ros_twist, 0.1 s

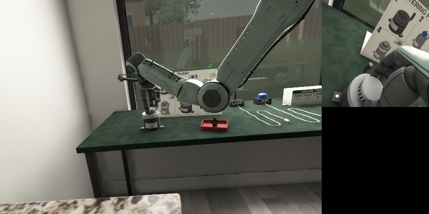R 669 -31 887, 0 0 -100, 31 -95 0, 45, tips 16 22 149, 30 88 150, 7 86 150, -13 51 67. Base. Camera 84 564 1104, 63 -73 -25, -77 -63 -9

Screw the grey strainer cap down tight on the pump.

twist: {linear: {x: 0.000, y: 0.000, z: 0.000}, angular: {x: -0.01, y: -0.03, z: -0.06}}
gripper: {position: 0.031}
thumb: {thumb_x: -0.049, thumb_y: -0.190, thumb_z: 0.060}
index: {index_x: 0.007, index_y: 0.086, index_z: 0.021}
middle: {middle_x: 0.006, middle_y: 0.089, middle_z: 0.035}
ring: {ring_x: 0.000, ring_y: 0.000, ring_z: 0.000}
cmd_vel: {linear: {x: 0.000, y: 0.000}, angular: {z: 0.00}}
